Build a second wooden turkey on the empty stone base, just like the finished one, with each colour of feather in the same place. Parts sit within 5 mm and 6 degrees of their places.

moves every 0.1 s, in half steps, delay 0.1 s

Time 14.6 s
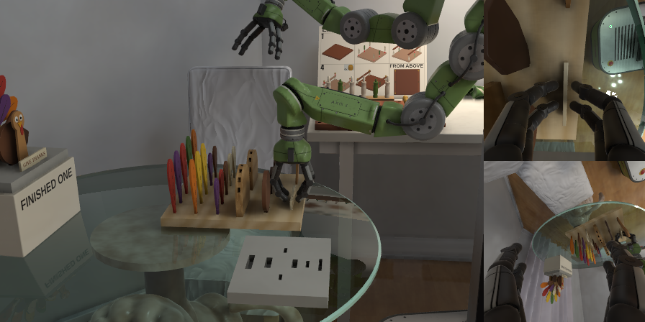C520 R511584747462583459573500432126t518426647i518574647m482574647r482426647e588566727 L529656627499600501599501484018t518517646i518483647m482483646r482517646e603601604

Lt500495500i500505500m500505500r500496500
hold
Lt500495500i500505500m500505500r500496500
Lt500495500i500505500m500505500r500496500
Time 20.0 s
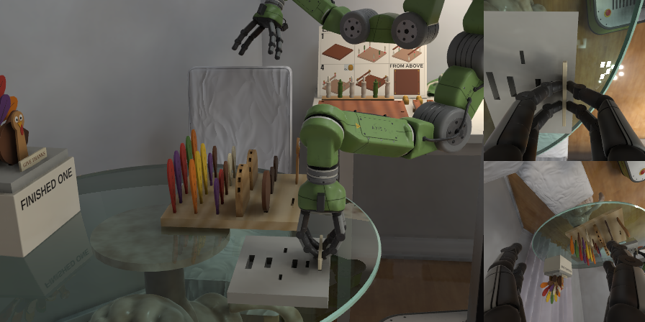C520 R511584746462583459573500432126t518426647i518574647m482574647r482426647e588566727 L537652542498600502599502483000t518508646i518492647m482492646r482509646e605601578

L502510500
L502510500
L502510500
L500512500
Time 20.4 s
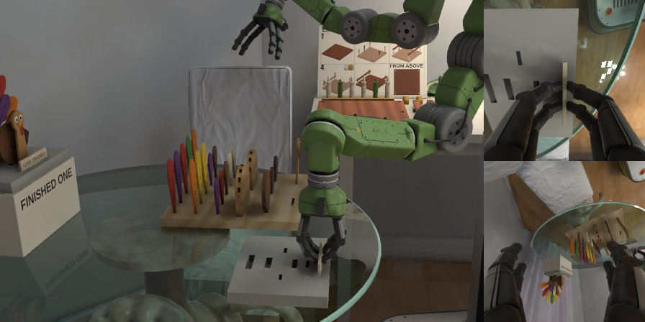C520 R511584746462583459573500432126t518426647i518574647m482574647r482426647e588566727 L537655542498600502598502483000t518508646i518492647m482492646r482509646e606601578

L502510500
L502506500
hold
hold
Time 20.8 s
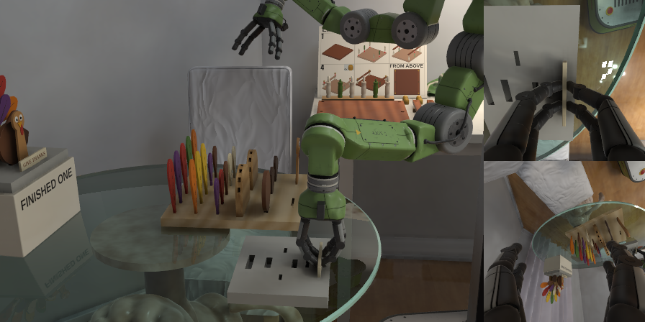C520 R511584746462583459573500432126t518426647i518574647m482574647r482426647e588566727 L537656542498600502598503483000t518508646i518492647m482492646r482509646e606601578

Lt500492497i500511495m500510496r500489495
L502500500t500499500i500501500m500501500r500499500
Lt500501500i500499500m500499500r500501500
Lt500501500i500499500m500499500r500501500
Lt500502499i500499499m500498499r500502499
Lt500502500i500498500m500498500r500502500
Lt500507500i500492500m500493500r500507500
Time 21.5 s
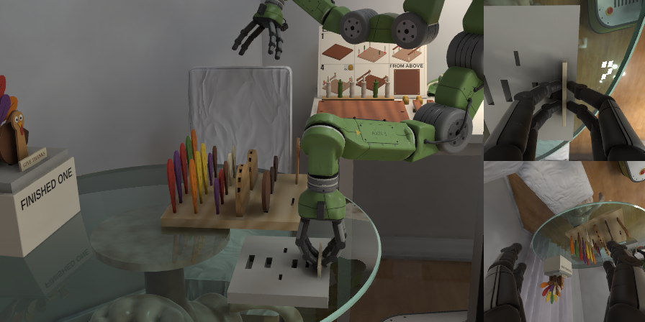C520 R511584746462583459573500432126t518426647i518574647m482574647r482426647e588566727 L537656542498600502598502483005t518510647i518489647m482490646r482511646e606601578

L502496500i500494500r500506500
L502482498r500504500
L502466500
L502456512e494500501
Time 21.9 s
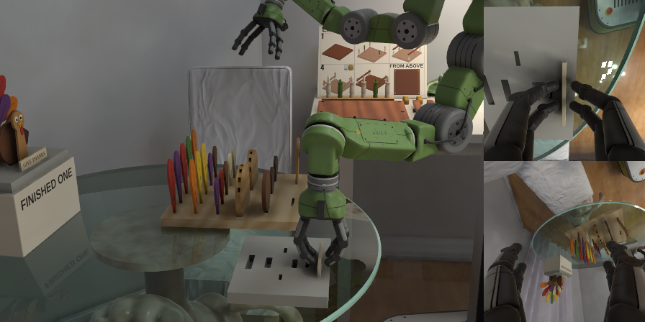C520 R511584746462583459573500432126t518426647i518574647m482574647r482426647e588566727 L537656542498600502598502483017t518517647i518484647m482484646r482516646e606601578

L497452527e495500505
L496450547e496498513
L493446566e494494519
L493448584500498498500e493496525
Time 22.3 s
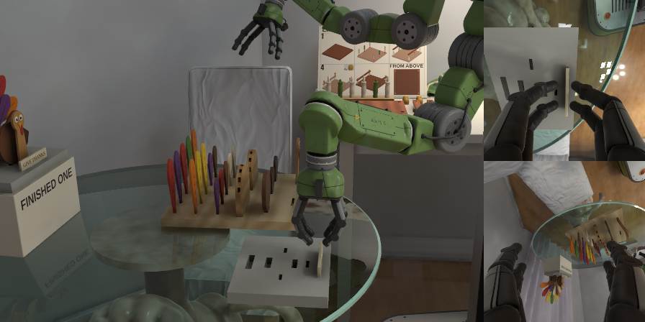C520 R511584746462583459573500432126t518426647i518574647m482574647r482426647e588566727 L536645547497600501598503483018t518517647i518483647m482483647r482517646e606601579

L490450592
L489456598500500498500
L489460602500500498500
L489464602
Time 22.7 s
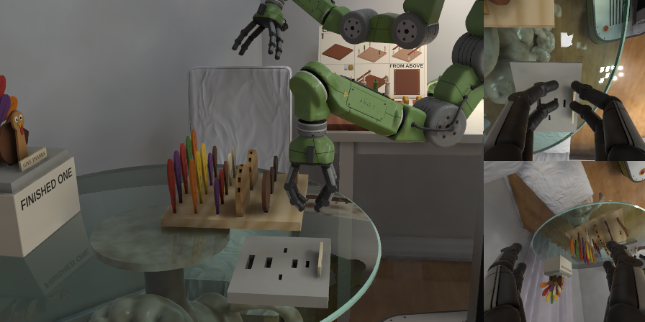C520 R511584747462583459573500432126t518426647i518574647m482574647r482426647e588566727 L534636564498600500599502483018t518517647i518483647m482483647r482517646e605599585

L489468602500500500500
L490472604500500500500
L490476604
L490480606500500498500
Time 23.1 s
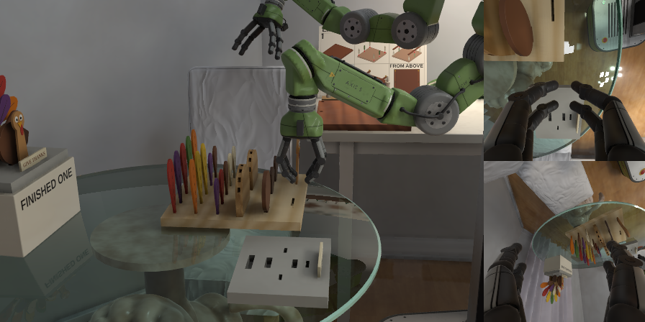C520 R511584747462583459573500432126t518426647i518574647m482574647r482426647e588566727 L531628586498600499599501483018t518517647i518483647m482483647r482517646e604594592

L490484606
L490488606500498500500
L488492607500498500500
L490496604498500500500
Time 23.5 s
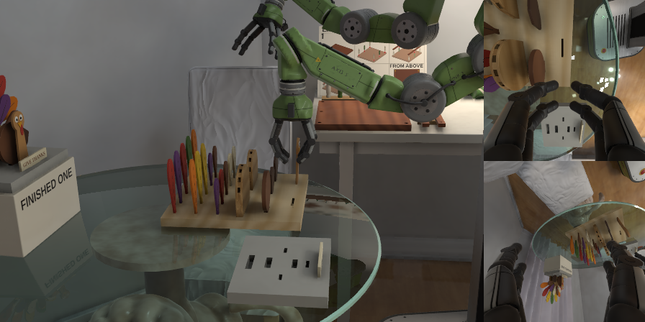C520 R511584747462583459573500432126t518426647i518574647m482574647r482426647e588566727 L528624612499600497599500484018t518517647i518483647m482483647r482517646e600589600

L490498606
L490504606
L490510604500498500500
L490514604
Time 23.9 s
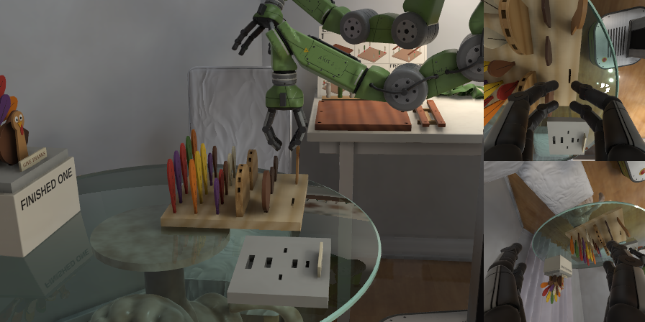C520 R511584747462583459573500432126t518426647i518574647m482574647r482426647e588566727 L525624635500600496599499484018t518517647i518483647m482483647r482517646e594585610

L489520602
L489528598500500502500
L490534592
L492538576
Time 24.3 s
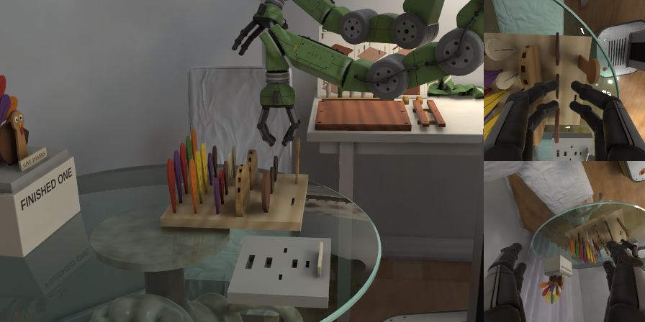C520 R511584747462583459573500432126t518426647i518574647m482574647r482426647e589566727 L523629658501600494599499485018t518517647i518483647m482483647r482517646e588581622

L495540553
L498536529
L499530510
L502518500
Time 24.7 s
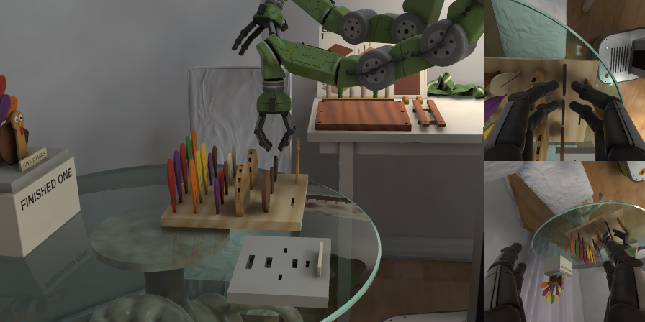C520 R511584747462583459573500432126t518426647i518574647m482574647r482426647e589566727 L521637670500600494599499485018t518517647i518483647m482483647r482517646e584578630

Le496472503
L502498498500500500500
hold
hold
